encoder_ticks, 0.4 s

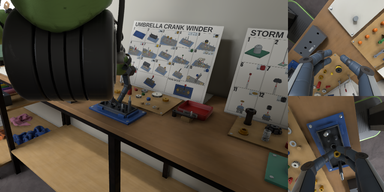R joints -41 -4 103 -30 -77 -125, 403 -1 46, -6 1 -100, -97 22 6, 7, tips 0 -13 145, 12 10 147, -12 12 147. L joints 3 -8 116 -23 -76 -145, 460 286 109, 0 0 -100, 77 63 0, 20, tips 0 19 145, 12 -18 147, -12 -18 147. Torso joints 642. Base. Camera -50 -405 302, 78 51 -37, 56 -83 5
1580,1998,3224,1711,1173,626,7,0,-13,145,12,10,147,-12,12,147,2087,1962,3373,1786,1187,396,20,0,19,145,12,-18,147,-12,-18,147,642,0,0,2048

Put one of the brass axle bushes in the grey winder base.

1666,2047,3173,1840,1117,526,0,0,-7,143,12,5,145,-12,6,145,2087,1961,3374,1786,1187,396,21,0,19,146,12,-19,147,-12,-19,147,642,0,0,2048
